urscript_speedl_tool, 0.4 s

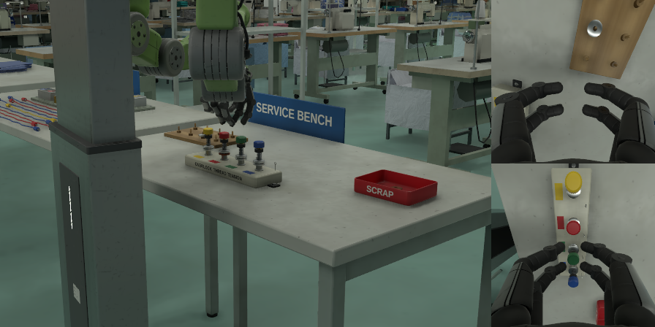R -33 347 1778, 0 100 -1, 75 1 66, 23, tips 19 -19 147, 18 20 147, -18 19 147, -18 -19 147. L -72 384 2053, 0 100 0, 58 0 82, 28, tips 18 22 130, 18 -22 131, -18 -21 130, -18 22 130. Base. Camera 1313, 0 25 97, 100 0 0

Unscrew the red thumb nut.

speedl(in_tool([0.080, 0.002, 0.032, -0.01, 0.01, -0.14]), a=5) # right
rq_move(209) # right
set_thumb([0.000, 0.000, 0.000]) # right
set_index([0.000, 0.000, 0.000]) # right
set_middle([0.000, 0.000, 0.000]) # right
set_ring([0.000, 0.000, 0.000]) # right
speedl(in_tool([0.001, -0.001, 0.000, 0.00, 0.00, 0.00]), a=5) # left
rq_move(198) # left
set_thumb([0.000, 0.000, 0.000]) # left
set_index([0.000, 0.000, 0.000]) # left
set_middle([0.000, 0.000, 0.000]) # left
set_ring([0.000, 0.000, 0.000]) # left
set_base([0.000, 0.000, 0.000])
